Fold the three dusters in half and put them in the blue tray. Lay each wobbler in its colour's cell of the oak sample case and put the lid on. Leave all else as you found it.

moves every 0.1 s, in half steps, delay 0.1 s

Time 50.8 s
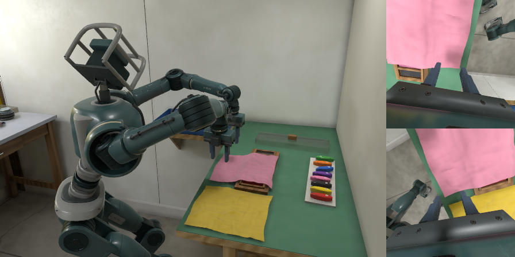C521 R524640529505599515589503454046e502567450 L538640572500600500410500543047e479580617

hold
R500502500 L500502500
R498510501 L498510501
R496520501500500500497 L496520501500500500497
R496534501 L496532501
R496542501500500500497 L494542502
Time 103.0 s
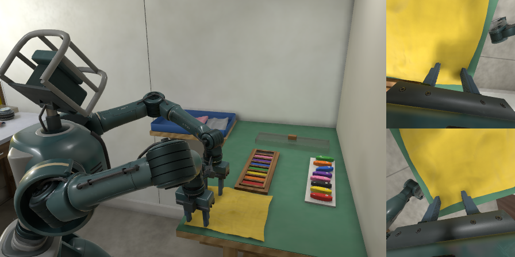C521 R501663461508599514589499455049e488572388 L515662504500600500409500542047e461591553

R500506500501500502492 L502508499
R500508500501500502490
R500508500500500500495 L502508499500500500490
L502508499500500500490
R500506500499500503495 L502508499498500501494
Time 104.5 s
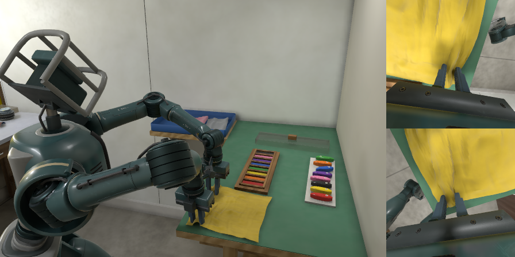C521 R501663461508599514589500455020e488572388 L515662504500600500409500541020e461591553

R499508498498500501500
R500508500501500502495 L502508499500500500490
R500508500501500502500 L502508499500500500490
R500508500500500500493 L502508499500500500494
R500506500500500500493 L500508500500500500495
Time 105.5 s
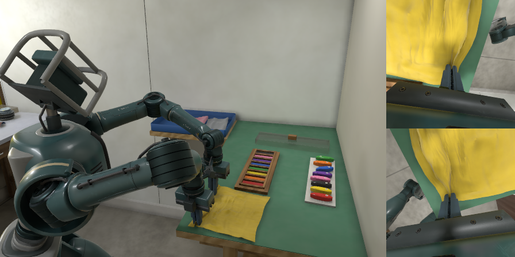C521 R501663461508599514590499455002e488572388 L515662504500600500409500541003e461591552

hold
L498510501
hold
L498508501
hold
hold
L498510501
hold
L498508501
hold
hold
L498510501
hold
hold
L498508501
hold
hold
hold
L498510501
hold
hold
L498508501
hold
hold
hold
L498510501
hold
hold
L498508501
hold
hold
L498510501
hold
L498508501
hold
hold
L498510501
hold
hold
L498508501
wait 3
L498510501
hold
hold
R501504497501500502500 L498504501
R501496497 L498498501
R503486497 L500488500
R504478499 L501478502
R504474499 L503474501
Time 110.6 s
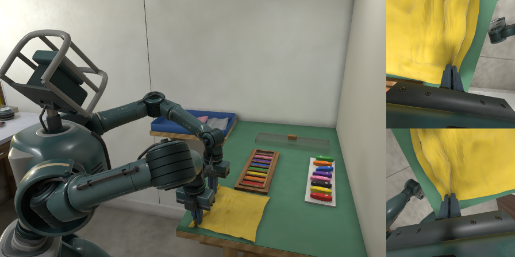C521 R501660461507599514590500456002e487571387 L515660504500600500409500541002e461590553

R504472499 L503474501
R506472498 L504472500
R507470497 L508468499
R511462496499500503500 L512462498
R515454494 L514454497
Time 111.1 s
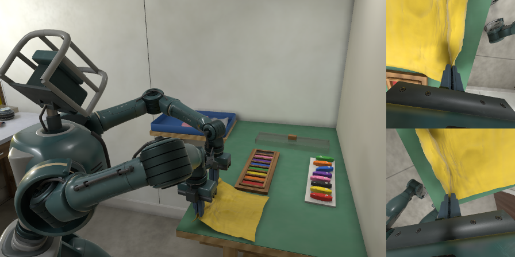C521 R503651460506599514590501455002e485569384 L517651503500600500409500541002e461586552

R517450494 L515450494
R517450494 L518450496
R517450494 L518450496
R518450496 L519450495
R519450495e488482496 L518450496
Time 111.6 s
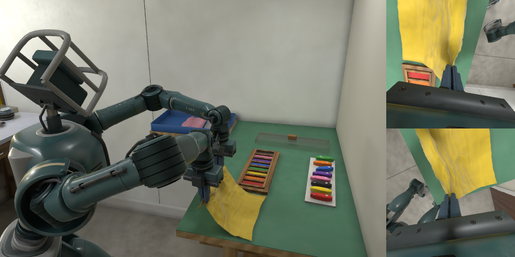C521 R508638459506599514590501456002e483566381 L521638502499600500409499542002e461581547

R517450494 L516450496
R511450496 L512448498
R506448498 L508448499
R500448500 L501448502
R496448501 L495448504
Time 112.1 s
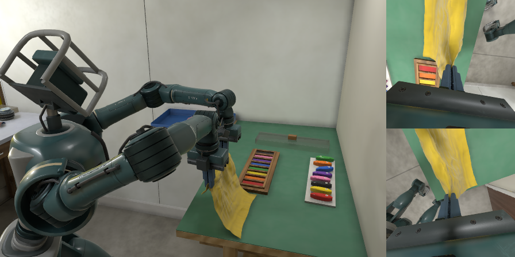C521 R510624459506599514590501456002e480562381 L523624501499600500409499542002e461576542

R492448501 L491448504
R490448502 L489450504500500500500
R488450502 L489448504e486470497
R489448504 L489448506
R488448502e483476506 L489448504
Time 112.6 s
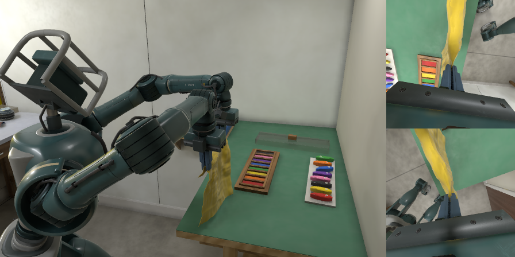C521 R508611459506599514590501456002e477558381 L521611502500600500409500542002e459571542

R487448505 L488450507
R483452511 L485452512
R480458520500502500500 L482456522
R473470536500504500500 L477470536500504500500
R469482548500506500500 L475482548500506500500
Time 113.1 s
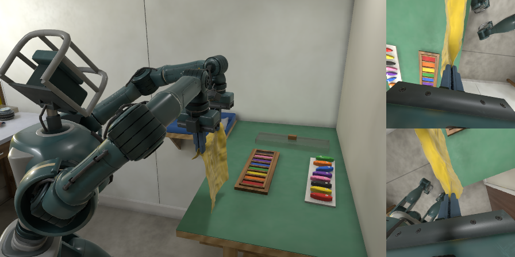C521 R503598463506599514589501455002e474553384 L517598506500600500409500542002e456565542

R465492556498506501500 L473494553500506500500
R465496556500506500500 L473498555500506500500
R463498556500506500500e490480548 L473500555500506500500
R464500558500506500500 L472500555500504500500
R466500558 L472500555500504500500
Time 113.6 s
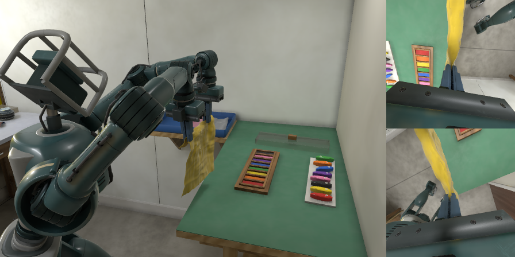C521 R493596479507599513586500450002e472547398 L508597521500600499412500547002e447565558

R465500556500504500500 L473500555501506502500
R463500556500506500500 L473500553503506501500
R464500558500506500500 L473498555502506499500e466502536
R464498558500506500500 L473498555500506500500e461496534
R466498558501506502500 L473500555500506500500e460490530
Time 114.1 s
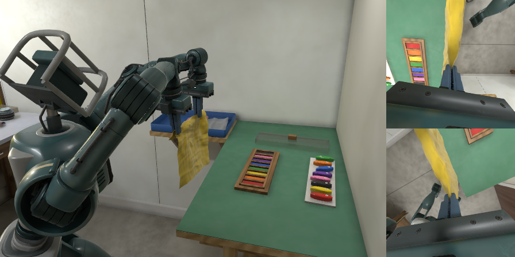C521 R483596495508599513584500446002e469544413 L501596536500600499415500552002e438566568

R466498558501506502500 L473500555e462496529
R465500556500506500500 L475498552500504500500e466504528
R470500545 L479500542500504500500
R480500533502504499500 L484500532500504500500
R491500516 L493500515
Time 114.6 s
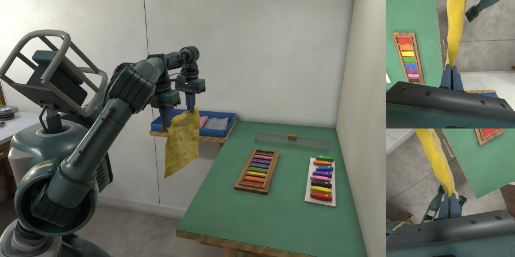C521 R476596507509599512582500442002e465544424 L495596547500600499416501555002e431566574

hold
hold
L500500500
hold
hold
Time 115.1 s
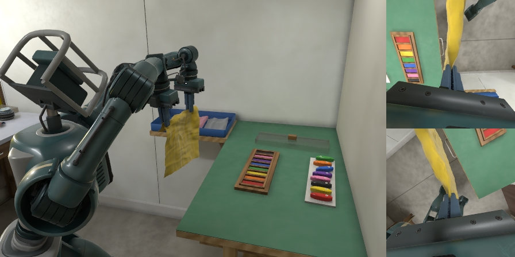C521 R475596508509599513581501442002e465544425 L495596548500600499417500556002e429567575

hold
hold
B500501500
B501503500
B501506501
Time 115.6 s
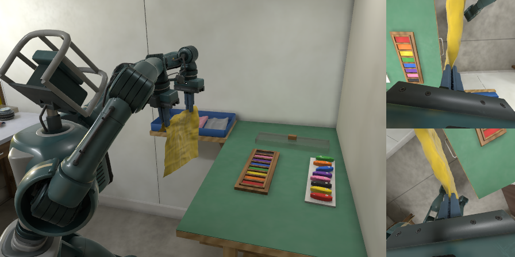C521 R475596508509599513581501442002e465544426 L495596549500600499417500556002e429567576

B501508502
B501510502
B502512502
B503515502
B503517502
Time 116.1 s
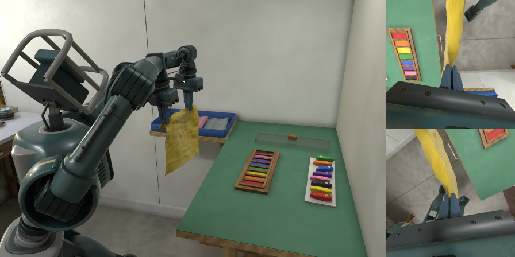C521 R474596514509599513582501442002e465544430 L494596554500600499416500555002e428566580

L501500502 B503519503
B504521503
B504524504
B504525504
B504527504
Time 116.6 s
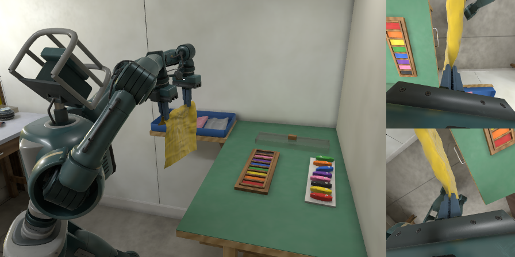C521 R473596527508599513582501443002e464544442 L492596567500600499416500554002e426566591

B505529504
R500500500 B505531505
B506532505
B506533505
B506535505
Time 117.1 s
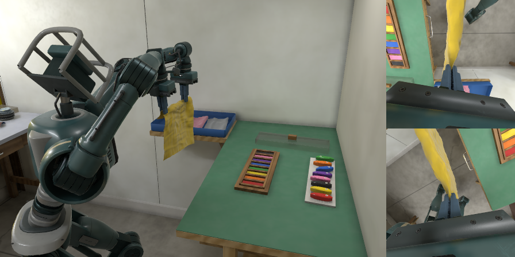C521 R471596544508599513583501445002e463544460 L489596585500600499415500553002e423566608

B506536506
B506537506
B506538506
B506538506
B507539506
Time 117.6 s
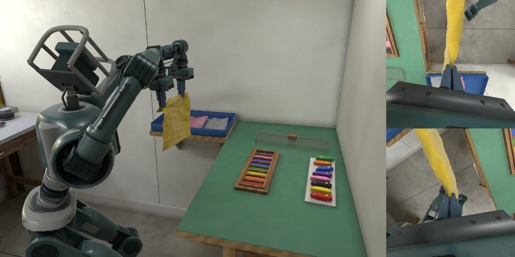C521 R467596566508599514584501446002e462544481 L485596607500600499414500551002e418566628

B507540506
B507541506
B506541506
B506541506
B507540506
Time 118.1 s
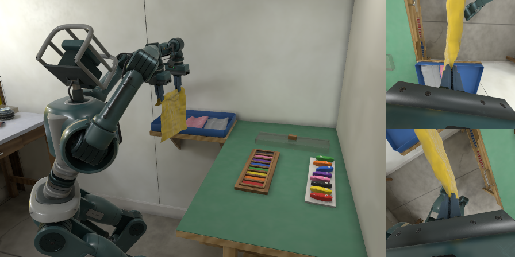C521 R463596590508599514586501448002e460544504 L479596631500600499413500549002e413566651

B507540506
B507540506
B507540506
B506540506
B506539506
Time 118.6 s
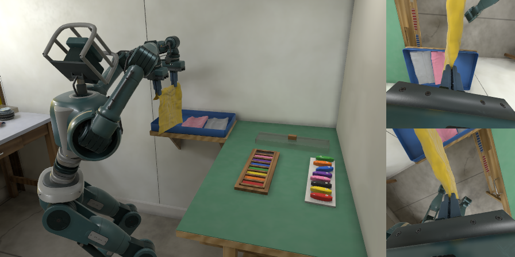C521 R458596616507599514587501451002e456544532 L473596658500600499411500547002e405566678

B506538506
B506537506
B506535506
B506534505
B506533505
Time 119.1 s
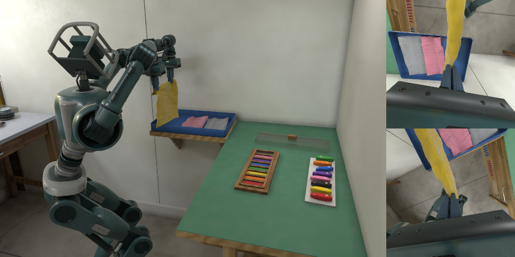C521 R453596637507599514588501452002e453544554 L467596679500600499410500545002e399566698

B505532505
B505530505
B505528504
B505526504
B504525504
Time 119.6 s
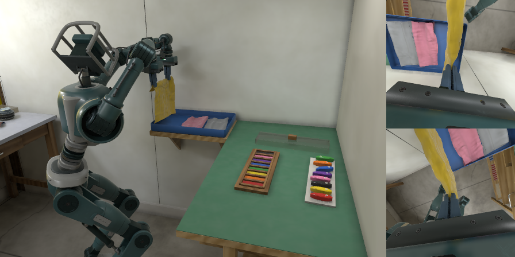C521 R449596654507599514589501454002e451544571 L463596697500600499410500543002e394566714

B503523504
B503521503
B503518502
B503516502
B503514502
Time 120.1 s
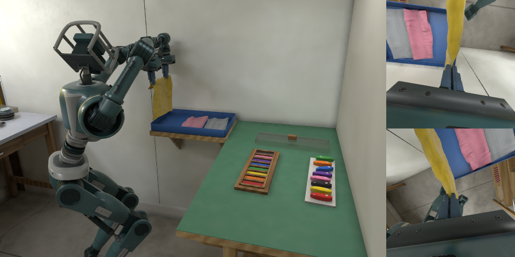C521 R446596665507599514589501455002e448544582 L459596708500600499409500542002e390566725

B502512502
B502510502
B501507501
B501505501
hold
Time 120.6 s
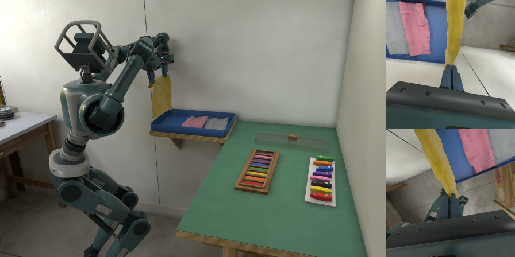C521 R445596671507599514589501455002e448544587 L458596713500600499409500542002e389566729

hold
hold
hold
hold
R500500500 L500500500
